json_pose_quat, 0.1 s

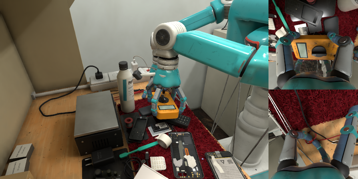R 510 -87 1, 7 10 -99, 49 -87 -5, 6, tips 0 -13 111, 96 0 109, 0 6 110, -96 0 108. L 565 98 72, 8 7 -99, 59 -81 -1, 94, tips 0 55 122, 53 0 123, 0 -52 123, -50 0 123. Camera 752 512 411, -18 -83 -52, -96 26 -7
{"right": {"position": [0.510, -0.087, 0.001], "rotation": [0.039, -0.966, -0.252, -0.045], "gripper": 0.006, "thumb": [0.000, -0.013, 0.111], "index": [0.096, 0.000, 0.109], "middle": [0.000, 0.006, 0.110], "ring": [-0.096, 0.000, 0.108]}, "left": {"position": [0.565, 0.098, 0.072], "rotation": [0.022, -0.949, -0.310, -0.050], "gripper": 0.094, "thumb": [0.000, 0.055, 0.122], "index": [0.053, 0.000, 0.123], "middle": [0.000, -0.052, 0.123], "ring": [-0.050, 0.000, 0.123]}}

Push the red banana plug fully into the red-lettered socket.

{"right": {"position": [0.509, -0.086, -0.001], "rotation": [0.040, -0.966, -0.253, -0.044], "gripper": 0.000, "thumb": [0.000, -0.004, 0.105], "index": [0.090, 0.000, 0.113], "middle": [0.000, -0.005, 0.102], "ring": [-0.091, 0.000, 0.113]}, "left": {"position": [0.565, 0.098, 0.073], "gripper": 0.080, "thumb": [0.000, 0.026, 0.119], "index": [0.016, 0.000, 0.116], "middle": [0.000, -0.013, 0.113], "ring": [-0.010, 0.000, 0.112]}}
